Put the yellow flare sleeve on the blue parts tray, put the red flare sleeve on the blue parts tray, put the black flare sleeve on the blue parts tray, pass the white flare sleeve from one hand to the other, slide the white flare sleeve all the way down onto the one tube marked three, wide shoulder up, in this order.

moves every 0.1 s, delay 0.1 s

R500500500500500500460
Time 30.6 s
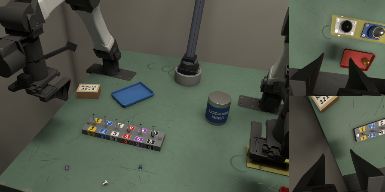C536 R435618413502600503592499462075 L571617356500600502592501462075

R505500499500500500460
R514500497499500500460
R528503494498500500474
R543506491
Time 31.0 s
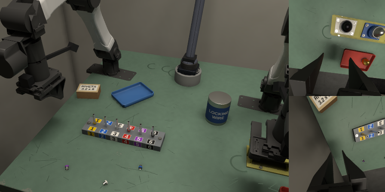C536 R441620411502600502592499462021 L571617356500600502592501462075

R552506489497500500500
R555506487
R548505489497501499500
R537504493
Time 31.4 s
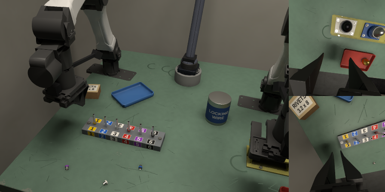C536 R459623407502600500592498462021 L571617356500600502592501462075

R523503497
R513501499
hold
hold
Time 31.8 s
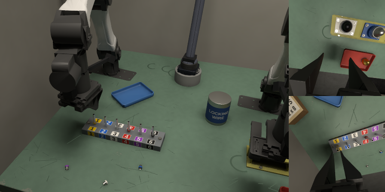C536 R463624407502600500592498462021 L571617356500600502592501462075

hold
R502505499500500499500
R502513498
R503523498
R503533500
